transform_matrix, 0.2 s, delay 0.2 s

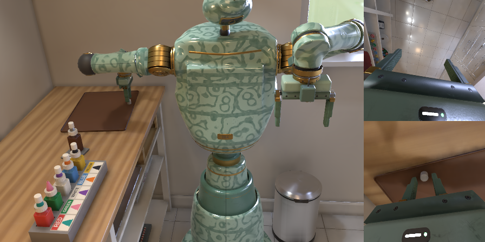R -266 -492 918, 1 -1 -100, 100 5 1, 37. L 534 207 1240, 0 0 -100, 0 100 0, 110. Base. Camera 1427 38 1746, -86 -14 -49, -12 99 -6
right matrix: -0.051 0.999 0.006 -0.266 0.999 0.051 -0.006 -0.492 -0.006 0.006 -1.000 0.918; gripper: 0.037
left matrix: -1.000 -0.001 -0.004 0.534 -0.001 1.000 0.000 0.207 0.004 0.000 -1.000 1.240; gripper: 0.110
base: 0.000 0.000 0.000

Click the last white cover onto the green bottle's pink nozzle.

right matrix: -0.051 0.999 0.004 -0.265 0.999 0.051 -0.006 -0.492 -0.007 0.004 -1.000 0.900
left matrix: -1.000 -0.001 -0.004 0.534 -0.001 1.000 -0.001 0.207 0.004 -0.001 -1.000 1.240
